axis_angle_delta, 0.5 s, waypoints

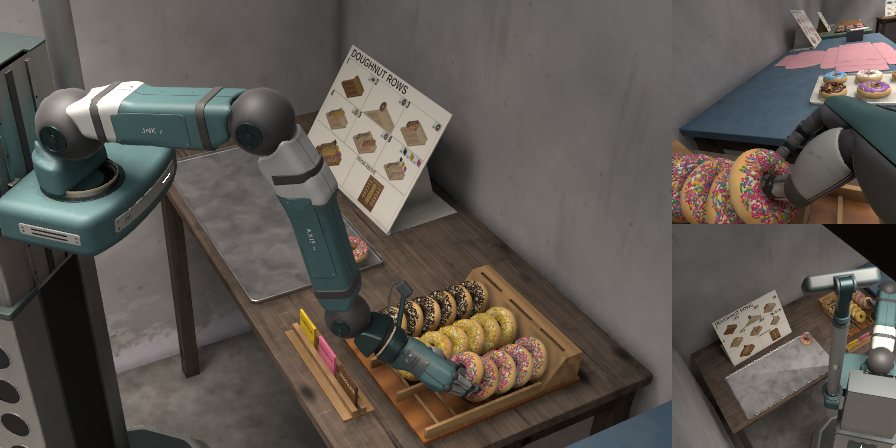R 738 14 862, 59 51 -63, 68 -73 5, 12, tips 16 27 124, 15 64 126, 6 44 65. Base. Camera 836 -1046 1903, -25 78 -57, 95 31 1

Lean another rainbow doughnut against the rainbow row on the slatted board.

position: 0.0 -0.2 -2.9; rotation: -0.62 0.02 -0.78 0.1; gripper: 0.0; thumb: 0.1 0.6 -0.1; index: 0.1 -0.6 -0.1; middle: 0.0 0.0 0.0
base: 0.0 0.0 0.0
